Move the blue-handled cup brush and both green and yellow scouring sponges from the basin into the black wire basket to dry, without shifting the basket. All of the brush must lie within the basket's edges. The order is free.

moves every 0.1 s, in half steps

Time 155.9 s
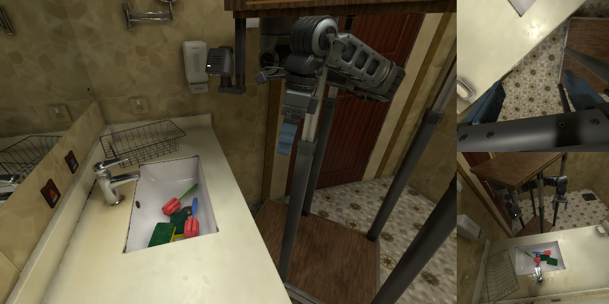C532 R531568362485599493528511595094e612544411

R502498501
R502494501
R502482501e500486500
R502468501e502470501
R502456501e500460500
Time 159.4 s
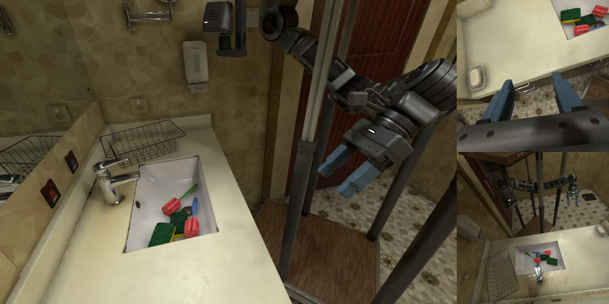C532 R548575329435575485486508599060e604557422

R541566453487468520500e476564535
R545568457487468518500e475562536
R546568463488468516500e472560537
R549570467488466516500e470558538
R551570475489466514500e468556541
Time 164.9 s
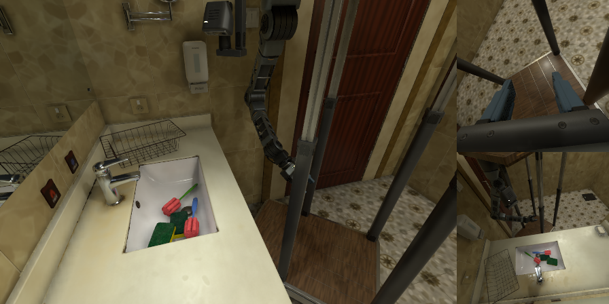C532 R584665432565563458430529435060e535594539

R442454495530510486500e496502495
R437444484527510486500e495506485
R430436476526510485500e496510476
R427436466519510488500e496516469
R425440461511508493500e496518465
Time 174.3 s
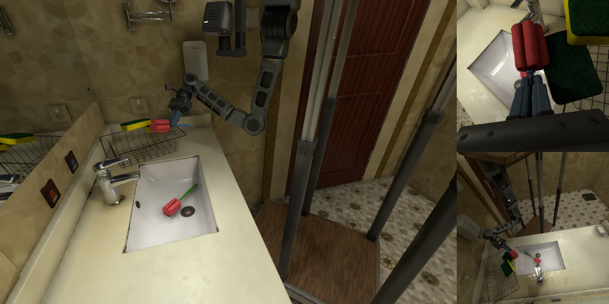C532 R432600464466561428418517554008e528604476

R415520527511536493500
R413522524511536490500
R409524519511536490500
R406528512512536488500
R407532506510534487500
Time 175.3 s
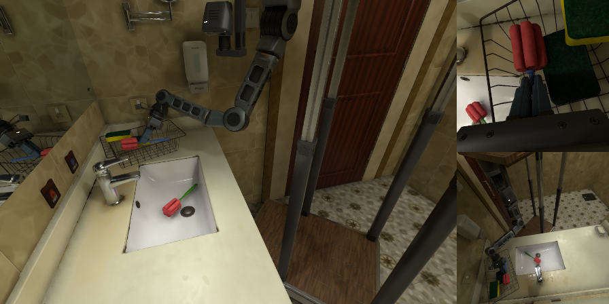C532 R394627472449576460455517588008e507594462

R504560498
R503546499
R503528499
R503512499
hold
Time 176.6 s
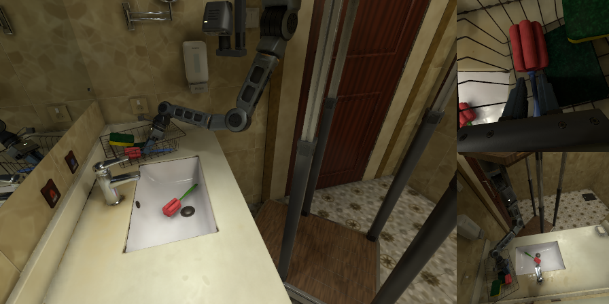C532 R394638472449576460455516588025e509595464

hold
hold
R503484499
R503464499
R503440499500500500540
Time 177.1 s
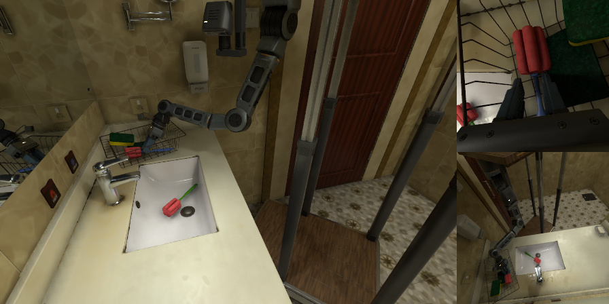C532 R395635472449576460455516588031e509595464

R502420501500500500540
R505408503500500500540
R510406506500500500540
R518408513500500500540
R524412517500500500540
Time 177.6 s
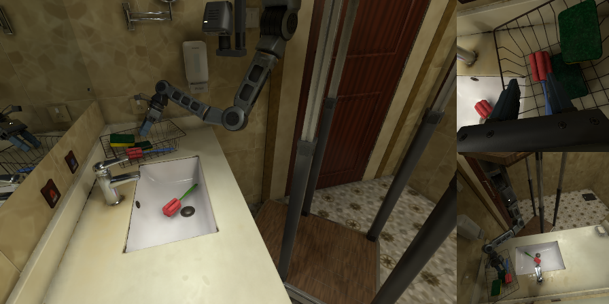C532 R396611474449576460456516588048e505592460

R528424520500500500540
R524440517500500500537
R518460513
hold
R503494502
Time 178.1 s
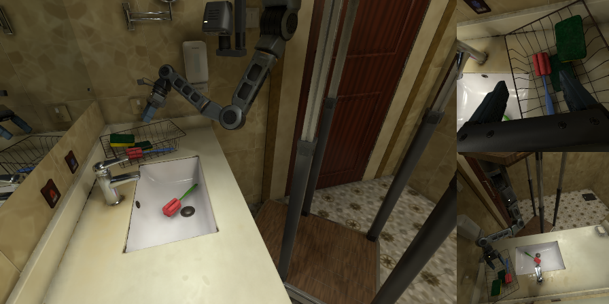C532 R401598477449576460456516588087e503591460

hold
hold
hold
hold
hold
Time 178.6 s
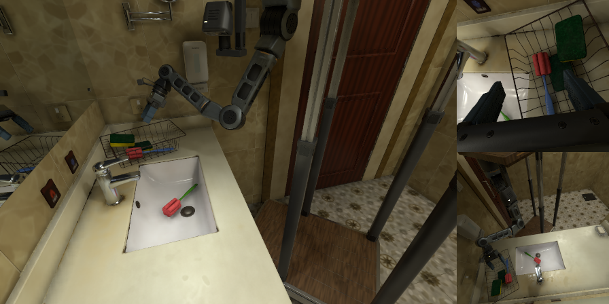C532 R401598477449576460456516588094e503591460

hold
hold
hold
hold
hold
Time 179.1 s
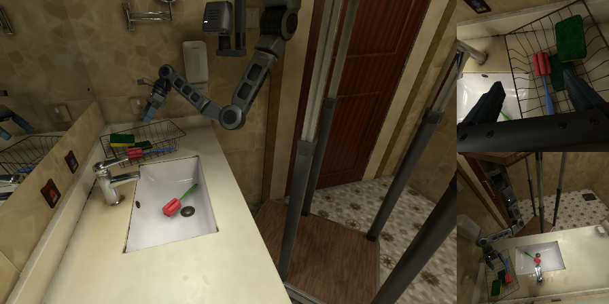C532 R401598477449576460456516588094e503591460

done
